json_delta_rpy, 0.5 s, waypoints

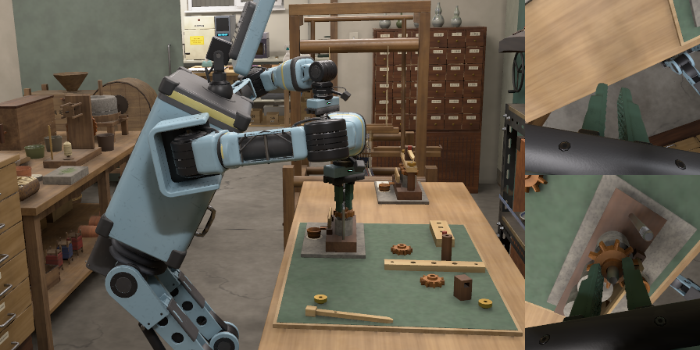R 453 -56 132, 0 0 -100, -81 -58 0, 23. L 428 348 263, 0 0 -100, -73 -69 0, 14. Base. Camera 254 -1863 671, -1 97 -24, 100 1 -3

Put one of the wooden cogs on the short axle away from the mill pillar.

{"right": {"position": {"x": -0.5, "y": -0.1, "z": -8.5}, "rotation": {"roll": 0.0, "pitch": -0.1, "yaw": 0.0}, "grip": 0.00}, "left": {"position": {"x": -0.2, "y": 0.0, "z": 0.2}}, "base": {"forward": -0.1, "left": 0.1, "turn_left": 0.0}}
